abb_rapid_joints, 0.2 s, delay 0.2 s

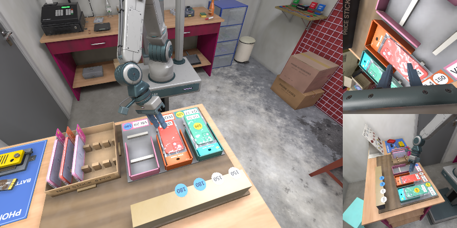R joints 32 18 7 122 41 39 -11, 495 -102 105, 31 35 -88, -65 -60 -46, 32. Torso joints 516. Base. Camera 899 -163 595, -67 18 -73, 26 96 -1
MoveAbsJ [32.3,18.1,7.1,121.9,40.7,39.3,-10.7], vmax, fine, tool0;
g_MoveTo 31.8;
Set_torso [516.5];
Set_base [0.0,0.0,0.0];

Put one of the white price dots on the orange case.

MoveAbsJ [9.8,14.0,-3.5,124.9,29.6,21.6,40.8], vmax, fine, tool0;
